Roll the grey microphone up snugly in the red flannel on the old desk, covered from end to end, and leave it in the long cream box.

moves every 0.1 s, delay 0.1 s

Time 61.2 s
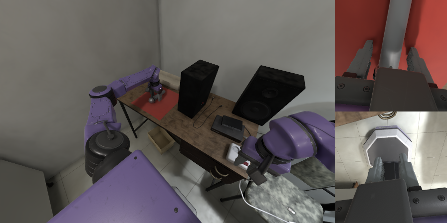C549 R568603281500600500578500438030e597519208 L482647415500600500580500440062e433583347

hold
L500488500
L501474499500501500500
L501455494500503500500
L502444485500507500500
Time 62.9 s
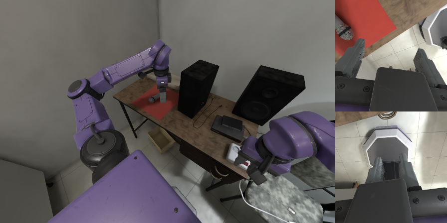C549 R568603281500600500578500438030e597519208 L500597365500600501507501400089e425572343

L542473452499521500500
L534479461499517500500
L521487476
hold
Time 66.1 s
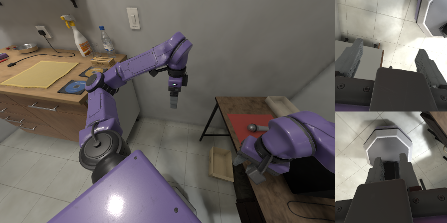C549 R568603282500600500578500438030e597519208 L512589350500600500486500401094e436570348

B500500578
B500500574
B500500569
B500500564
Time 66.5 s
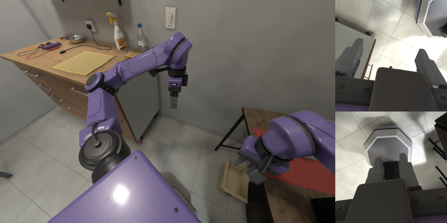C549 R568603282500600500578500438030e597519208 L512589350500600500486500401094e436570348

B500500559
B500500553
B500500547
L501499500500501500500 B500500540
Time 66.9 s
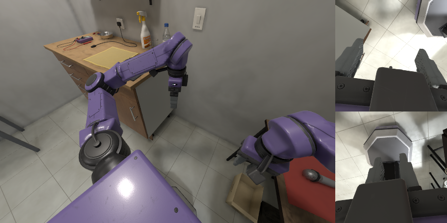C549 R568603282500600500578500438030e597519208 L512589350500600500486500401094e436570348

R501500499 B500500533
B500500525
B500500518
R501500499 L502500499 B500500510
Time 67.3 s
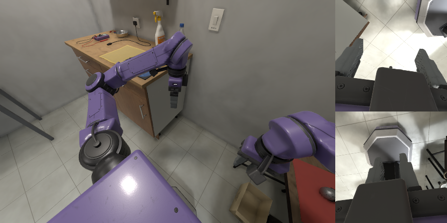C549 R568603281500600500578500438030e597519208 L513589351500600500485500401094e437569349

B501500504
B507500500
B517500499
B528500499
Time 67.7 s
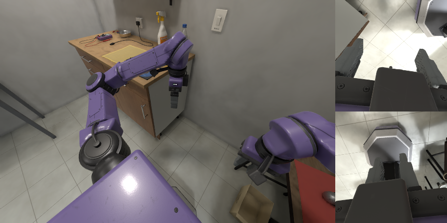C549 R569602282501600501578500438030e598519209 L513589351500600500485500401094e438570350

L502502503 B537500499
B546500499
B553500499
B560500499
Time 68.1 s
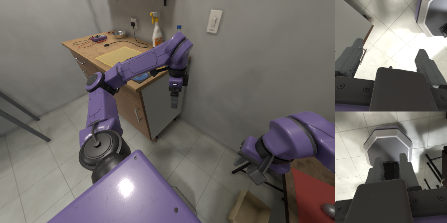C549 R568603281500600501578500438030e597519208 L513589351500600500485500401094e437569349

B565500499
B569500498
B572500498
B573500498
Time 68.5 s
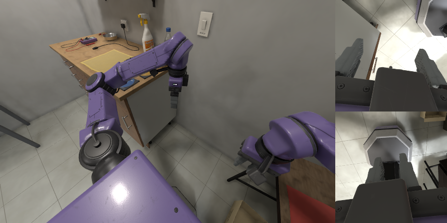C549 R568603281500600500578500438030e597519208 L513589351500600500485500401094e437569349

B572500499
B569500499
B566500499
B561500499
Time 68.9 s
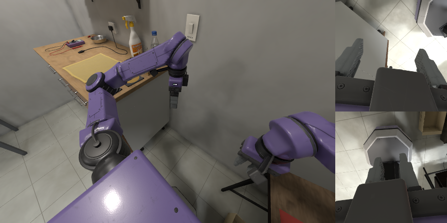C549 R568603281500600500578500438030e597519207 L513589350500600500485500401094e437569349

B554500499
B546500499
R499499499500500500500 B538500499
B529500499
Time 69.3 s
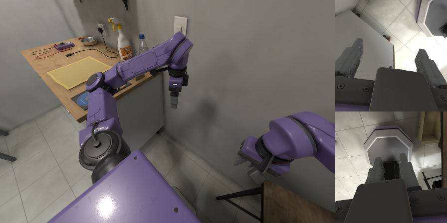C549 R568603281500600500578500438030e597519207 L513590350500600500485500401094e436569348

R499499499 B519500499
hold
B501500497
B499500491
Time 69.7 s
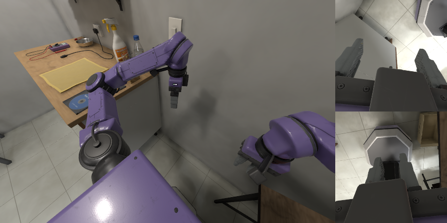C549 R568603281500600500578500438030e597519208 L513589350500600500485500401094e436569348

B500500483
B500500474
R502501500 B500500467
L501500499 B500500459
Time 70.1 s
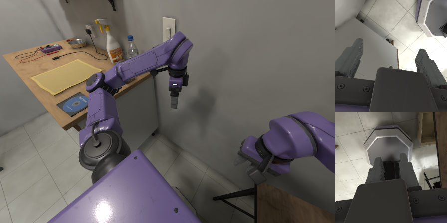C549 R568603281500600500578500438030e597519207 L513590350500600500485500401094e437569348

B500500453
B500500446
B500500440
L501500500 B500500434
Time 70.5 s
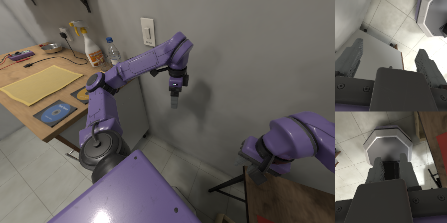C549 R568603281500600500578500438030e597519207 L513589350500600500485500401094e437569349

R500500499 B500500430
L501499499 B500500425
B500500421
B500500418
